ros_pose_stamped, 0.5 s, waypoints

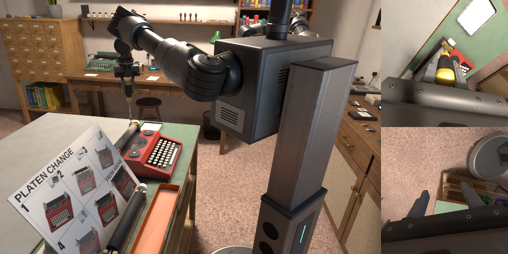R 482 -355 1044, 0 0 -100, -94 35 0, 70. L 663 217 1086, 1 0 -100, -29 -96 0, 29. Base. Camera -442 701 1472, 71 -55 -44, -61 -80 2
right_pose: {position: {x: 0.4821, y: -0.3552, z: 1.0443}, orientation: {x: -0.571, y: 0.821, z: 0.002, w: 0.000}}
right_gripper: {position: 0.0696}
left_pose: {position: {x: 0.6625, y: 0.2166, z: 1.0861}, orientation: {x: 0.989, y: -0.145, z: 0.003, w: 0.000}}
left_gripper: {position: 0.0288}
base: {forward: 0.0000, left: 0.0000, turn_left: 0.000}

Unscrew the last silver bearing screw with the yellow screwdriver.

right_pose: {position: {x: 0.4822, y: -0.3550, z: 1.0446}, orientation: {x: -0.571, y: 0.821, z: 0.002, w: 0.001}}
left_pose: {position: {x: 0.6429, y: 0.2368, z: 1.1132}, orientation: {x: 0.936, y: -0.353, z: 0.003, w: 0.000}}
left_gripper: {position: 0.0000}
base: {forward: 0.0000, left: 0.0000, turn_left: 0.001}
